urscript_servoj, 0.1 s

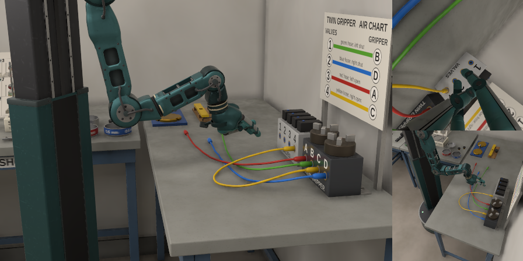R joints -36 3 112 6 -101 -21, 401 308 85, 42 70 -57, 29 49 82, 31, tips 0 35 135, 16 9 161, -15 9 161. Torso joints 722. Base. Camera 909 -1158 526, -41 87 -27, 90 43 -1
servoj([-0.6351, 0.0501, 1.9542, 0.0999, -1.7603, -0.3685])
rq_move(202)
set_thumb([0.000, 0.035, 0.135])
set_index([0.016, 0.009, 0.161])
set_middle([-0.015, 0.009, 0.161])
set_torso([0.722])
set_base([0.000, 0.000, 0.0000])

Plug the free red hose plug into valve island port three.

servoj([-0.7179, 0.0123, 2.0008, 0.1240, -1.7817, -0.4451])
set_thumb([0.000, 0.036, 0.135])
set_middle([-0.015, 0.009, 0.162])
set_base([0.000, 0.000, 0.0001])
